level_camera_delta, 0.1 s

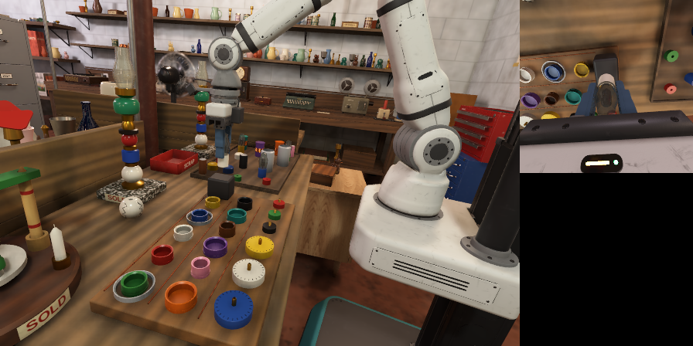R -77 191 653, 1 100 0, 25 0 97, 28. Camera 340, 3 35 94, 100 -9 0

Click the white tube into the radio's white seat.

R486509447499500500473
